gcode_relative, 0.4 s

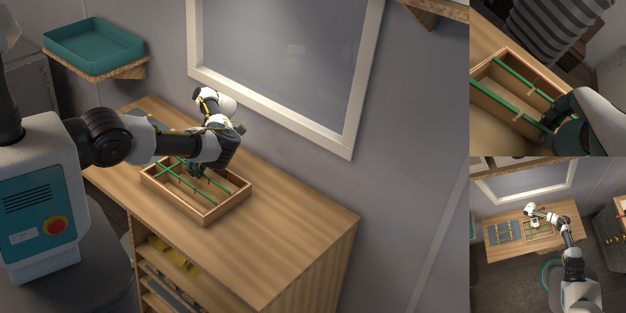R 262 -537 907, -1 5 -100, -26 96 5, 1, tips 14 40 125, 23 56 125, 6 56 125, -10 43 56, -22 42 51. Base. Camera -864 50 1974, 66 -42 -62, -52 -86 3

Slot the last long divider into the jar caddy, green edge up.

G91 G1 X0.3 Y-0.2 Z-3.3 A0.0 B0.0 C0.0 S0.0
M100 (thumb) -1.5 -4.6 1.3
M100 (index) 0.2 0.9 -0.1
M100 (middle) 0.4 1.5 0.6
